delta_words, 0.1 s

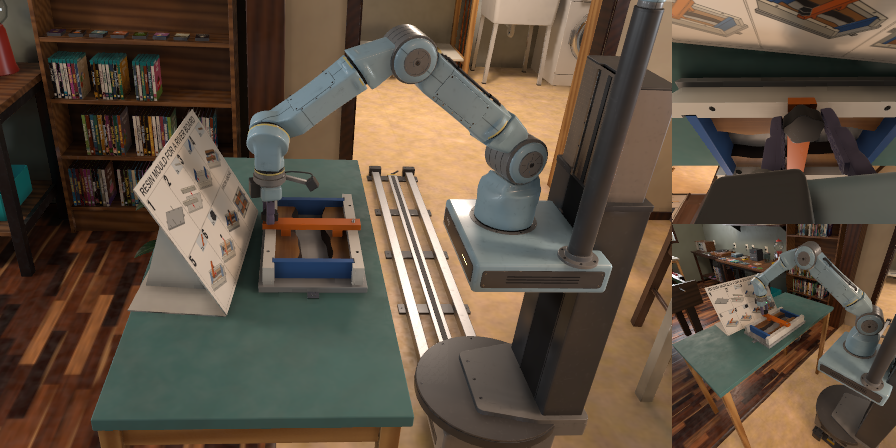R -113 665 1186, 0 100 0, -27 0 96, 37. Base. Camera 1555, 2 49 87, 100 -5 0

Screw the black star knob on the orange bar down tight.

R left 2 near 4 cw 13 close 12 B500500500
